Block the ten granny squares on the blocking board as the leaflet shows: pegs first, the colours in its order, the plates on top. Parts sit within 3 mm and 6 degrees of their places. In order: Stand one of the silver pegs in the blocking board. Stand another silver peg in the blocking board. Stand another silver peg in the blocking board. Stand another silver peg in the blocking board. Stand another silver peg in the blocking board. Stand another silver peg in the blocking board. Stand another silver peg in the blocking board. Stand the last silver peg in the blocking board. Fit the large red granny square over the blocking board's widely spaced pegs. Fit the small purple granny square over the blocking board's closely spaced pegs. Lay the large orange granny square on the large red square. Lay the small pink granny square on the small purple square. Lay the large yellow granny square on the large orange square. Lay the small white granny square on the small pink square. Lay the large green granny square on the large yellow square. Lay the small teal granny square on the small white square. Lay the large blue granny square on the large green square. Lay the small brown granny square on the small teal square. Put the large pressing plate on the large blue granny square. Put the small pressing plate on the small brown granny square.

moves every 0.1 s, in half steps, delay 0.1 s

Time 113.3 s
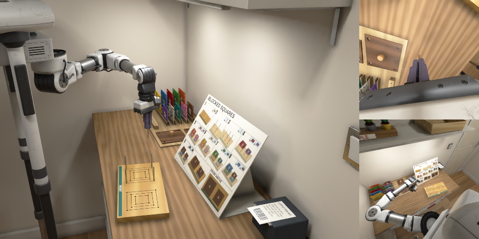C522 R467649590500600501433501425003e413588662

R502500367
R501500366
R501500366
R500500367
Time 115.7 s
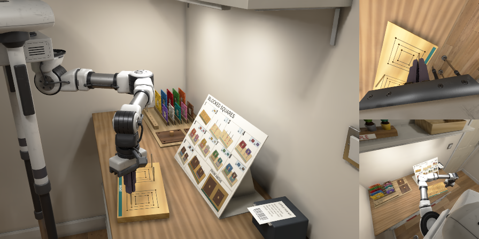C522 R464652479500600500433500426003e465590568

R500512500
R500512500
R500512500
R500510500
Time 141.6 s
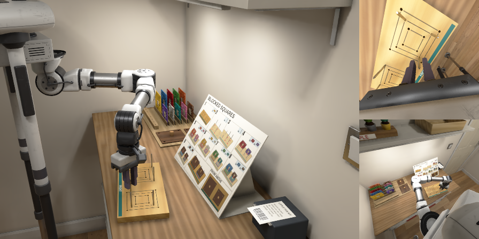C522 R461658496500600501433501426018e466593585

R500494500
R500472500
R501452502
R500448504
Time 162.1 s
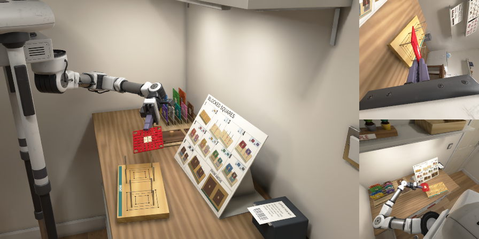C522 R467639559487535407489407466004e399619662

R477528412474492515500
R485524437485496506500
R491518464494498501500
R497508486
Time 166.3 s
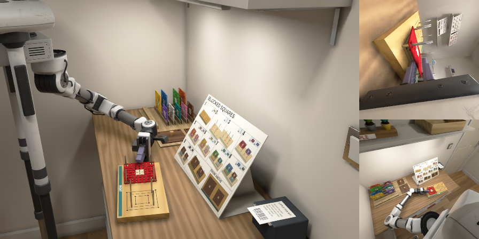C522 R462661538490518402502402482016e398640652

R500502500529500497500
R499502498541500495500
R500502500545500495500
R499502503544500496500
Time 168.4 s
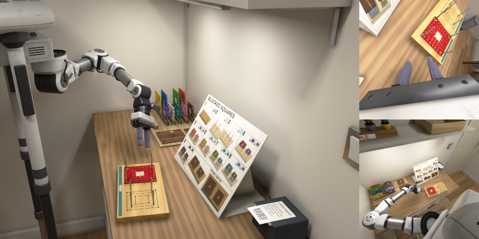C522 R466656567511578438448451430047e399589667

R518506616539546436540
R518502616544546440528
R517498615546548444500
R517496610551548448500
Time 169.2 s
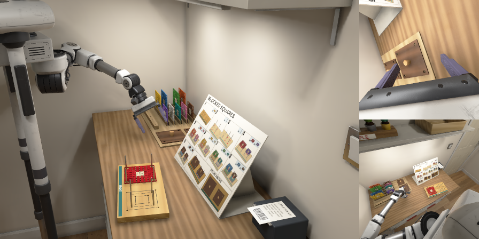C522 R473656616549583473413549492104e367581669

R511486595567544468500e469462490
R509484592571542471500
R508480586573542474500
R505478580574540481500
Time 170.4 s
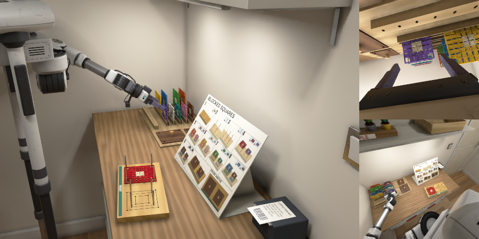C522 R477646659577559525469500595104e351577666

hold
R513506502500500500500e507518505
R525512504501502502500e517532509
R529518506e519532510
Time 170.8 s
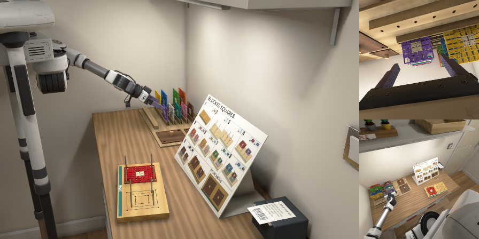C522 R478647659577558525470500595104e352579666

R526518508500502500500e520524507
R516510504
R505504501
hold
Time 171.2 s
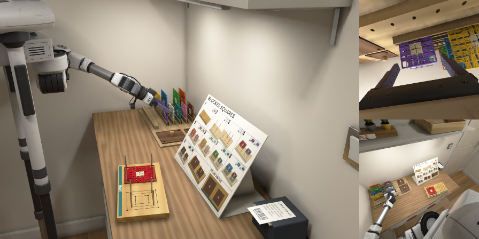C522 R483650661577559524471499596104e356585668

hold
R500500500500500500460
R500500500500500500460
R500500500500500500460
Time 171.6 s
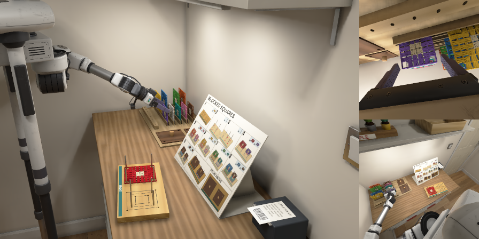C522 R483650661577559524471499596103e356585668

R500500500500500500460
R500500500500500500490
R500500500500500500490
R500496500500500500490
R500474500
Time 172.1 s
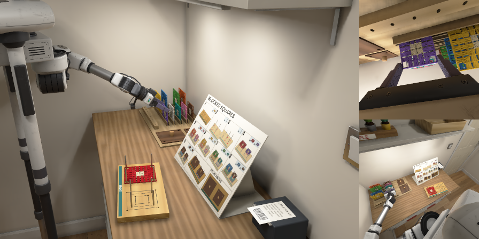C522 R483650661577559524471499596087e356585668

R501452497
R500446488
R501452474498502501500
R502466439492506507500
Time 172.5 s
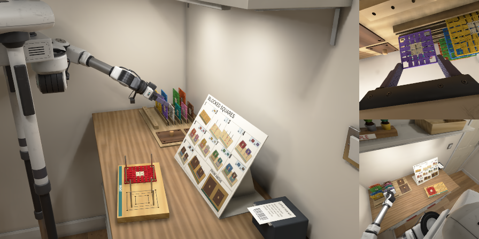C522 R483641659577559524471499596087e356577667

R501480401487510514500
R500492375479510519500
R500500367470508520500
R496506364462502522500
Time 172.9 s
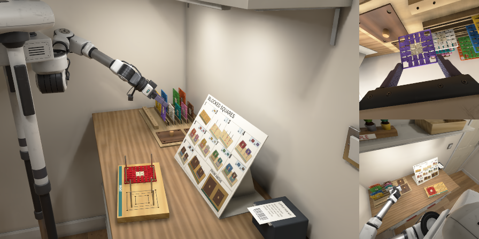C522 R483637637572569511477509597087e363565666

R495508362456496523500
R492508362450488526500
R490508363449482527500
R490508363451478531500
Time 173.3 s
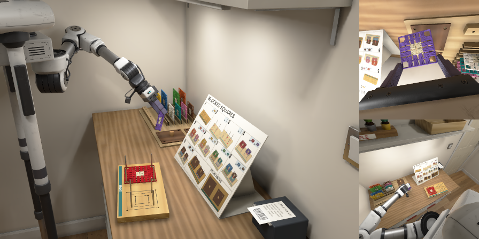C522 R482639607558580489467536587087e378562666

R489510364450474533500
R489510364454470536500
R487510365455468538500
R485510366457468538500
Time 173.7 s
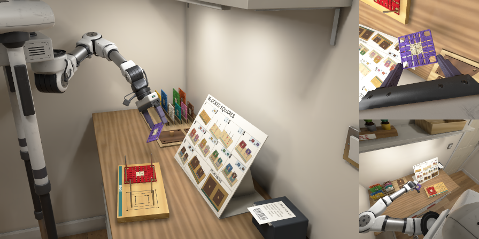C522 R479641578542586470440551561087e398569665

R483510367461466541500
R483510367465466543500
R484510368468466544500
R484510368471466542500
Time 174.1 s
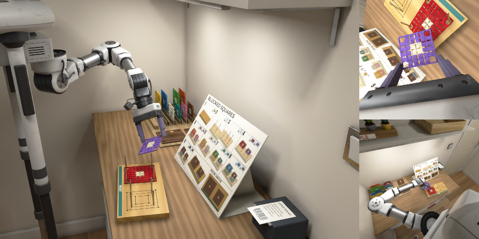C522 R476643549524585454413540529087e420578657

R483510369475466542500
R483512369481466539500
R484514371484466537500
R485514382489470529500
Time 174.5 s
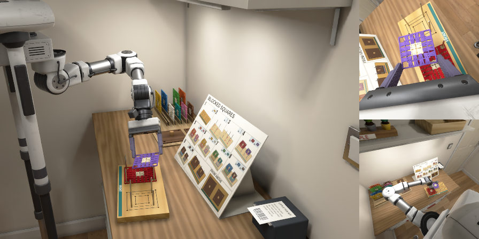C522 R472646520512582444401514500087e441586642

R486514395493476520500
R491514420496486509500
R495512447498494504500
R499506475
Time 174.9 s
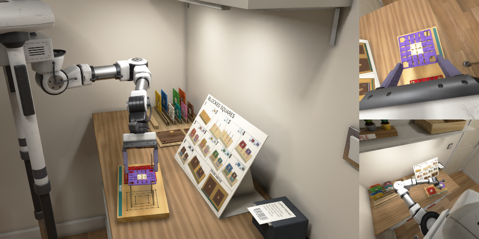C522 R470649500509581442401500485087e454591624

R500502493
hold
hold
R499500498
R499500494501498497500
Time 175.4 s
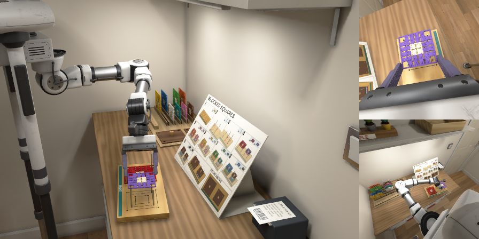C522 R470649498509581442401500485087e456592621

R499502491
R500506496
R500510500
R500512500
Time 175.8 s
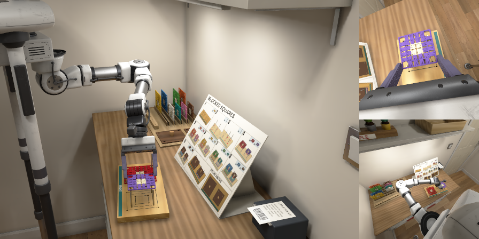C522 R469650496510581442401501484087e457592619

R500512500
R500512500
R500512500
R500512500
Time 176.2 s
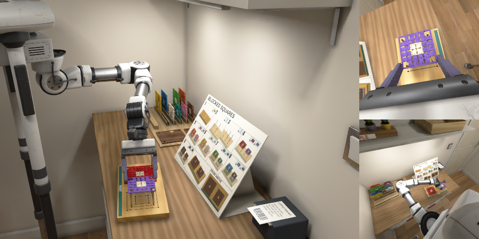C522 R469653496510581442401501484087e457593619

R500512500
R501512502
R501512502
R500510500
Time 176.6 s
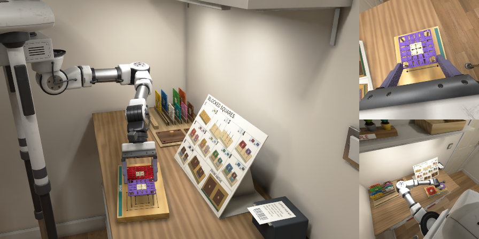C522 R470656497510581442401501484087e457595619

R500510500
R500510500
R500512500
R500512500
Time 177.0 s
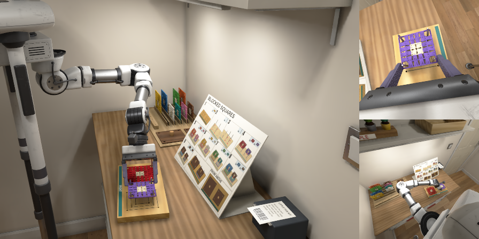C522 R470658497510581442401501484087e456596619

R500512500
R500512500
R498512501
R498510501
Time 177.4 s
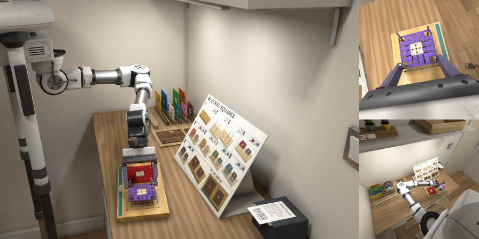C522 R469661497510581442401501484087e456598619

R500510500
R501512502
R500512500
R500510500
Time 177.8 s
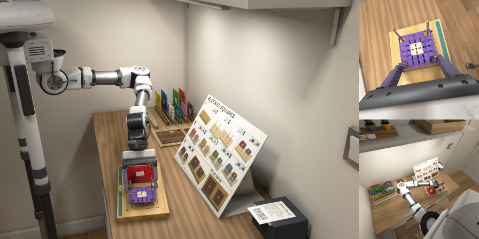C522 R469663497510581442401501484087e456599619

R500506500
hold
hold
R500500500502500499510
R500500500502500499509
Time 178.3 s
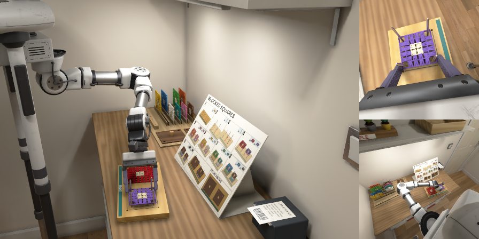C522 R469664497510581442401501484087e456600619

R500500500500500500500
hold
hold
R499492505
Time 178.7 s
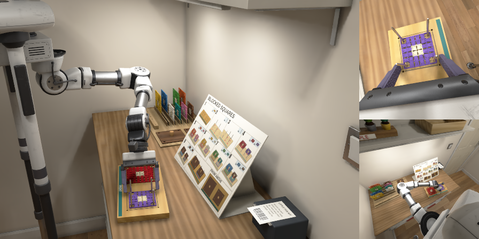C522 R469664497511581443401501484097e456600619

R496480514
R497468523
R497464527
R495468524
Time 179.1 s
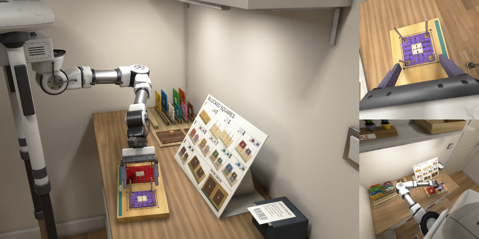C522 R469660500511581443401501484096e455598622

R496476516
R498486508
hold
hold
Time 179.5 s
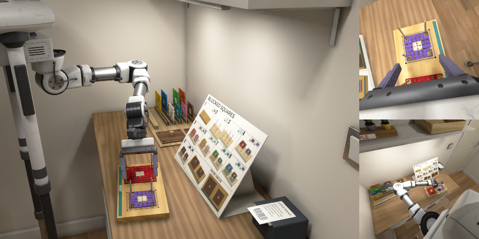C522 R468655503511581443401501484096e453594625

hold
R502476512500500500460
R506450531500500500460
R517442562504500500460
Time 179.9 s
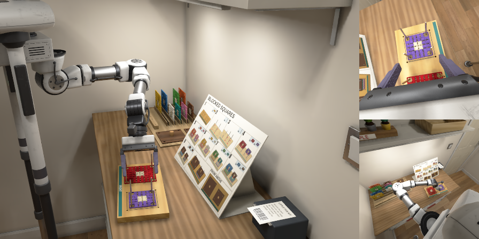C522 R469651505511581443401501484096e453593627

R528450590510500501500
R536466611516500504460
R538484623522498506460
R537498629525498507464
